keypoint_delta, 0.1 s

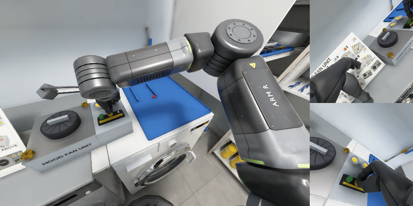R -171 307 288, -1 100 0, -36 -1 93, 0, tips 15 42 124, 23 50 125, 6 49 124, -10 40 63, -21 40 57. L -487 241 26, 0 100 0, 25 0 -97, 96, tips 15 12 123, 21 -106 124, 4 -106 125, -13 -107 122, -28 -104 102. Base. Head -20 35. Camera 446, 3 67 74, 100 -5 0

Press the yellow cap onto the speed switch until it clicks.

R501513500501501500501501500t501514494i499494497m500494497r500500497l501500499 L500500500 B500500500
